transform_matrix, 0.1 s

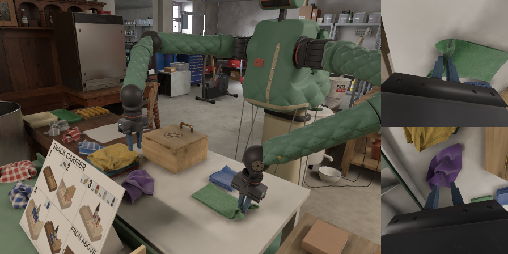R 898 -59 183, 0 0 -100, -100 -6 0, 28. L 696 345 37, 2 -15 -99, 14 -98 15, 10. Camera 1325 798 616, -60 -72 -35, -77 63 2
right matrix: 0.057 -0.998 -0.001 0.898 -0.998 -0.057 -0.001 -0.059 0.001 0.001 -1.000 0.183; gripper: 0.028
left matrix: 0.990 0.141 0.019 0.696 0.143 -0.979 -0.147 0.345 -0.002 0.149 -0.989 0.037; gripper: 0.010

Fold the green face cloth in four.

right matrix: 0.057 -0.998 -0.001 0.898 -0.998 -0.057 0.000 -0.059 0.000 0.001 -1.000 0.183
left matrix: 0.990 0.142 0.013 0.698 0.143 -0.986 -0.087 0.329 0.001 0.088 -0.996 0.056; gripper: 0.006
